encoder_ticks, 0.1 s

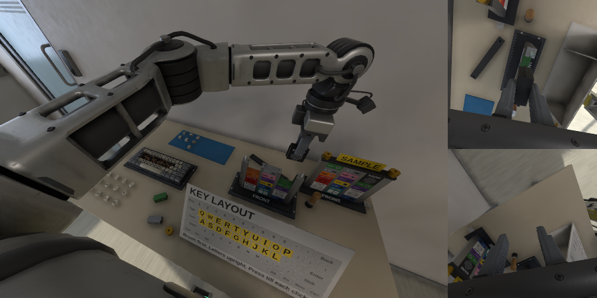R joints 109 94 -101 127 -86 97 -36, 299 -379 260, 0 0 -100, -94 35 0, 44. L joints 97 -2 -90 69 -84 92 -20, 457 -74 272, 0 0 -100, -100 2 0, 21. Torso joints 480. Base. Head 19 45. Camera 116 27 555, 67 23 -71, 33 -94 0
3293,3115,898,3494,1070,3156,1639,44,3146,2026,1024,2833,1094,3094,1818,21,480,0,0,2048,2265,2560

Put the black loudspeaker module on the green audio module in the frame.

3293,3115,898,3494,1069,3156,1639,44,3113,2025,1001,2862,1068,3059,1812,0,480,0,0,2048,2265,2560
